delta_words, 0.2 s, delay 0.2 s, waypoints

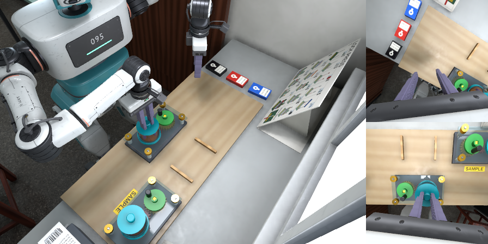R -126 774 528, 0 100 -1, -72 0 -70, 22. L 58 734 763, 0 100 0, 0 0 -100, 60. Base. Camera 909, 0 82 57, 100 0 0

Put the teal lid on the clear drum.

R up 4 tipaway 0 open 12 L right 0 tipaway 0 B500500500
